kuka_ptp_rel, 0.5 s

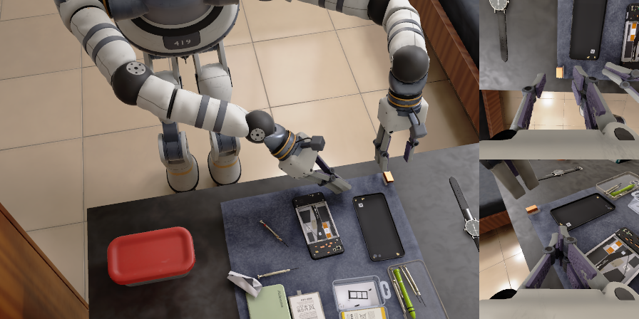R joints 115 -17 72 55 76 22 28, 529 290 29, 41 71 -57, 87 -50 0, 0. L joints 107 63 117 84 79 95 21, 514 409 85, 26 1 -97, 4 -100 0, 48. Torso joints 358. Camera 1072 2 1035, -54 7 -84, 17 98 -3

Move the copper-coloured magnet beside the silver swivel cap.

R: PTP_REL {A1 -0.45, A2 -0.20, A3 -0.23, A4 -0.53, A5 0.11, A6 -0.31, A7 -0.36}
L: PTP_REL {A1 -5.36, A2 0.91, A3 -2.71, A4 0.85, A5 -1.49, A6 -7.97, A7 0.84}
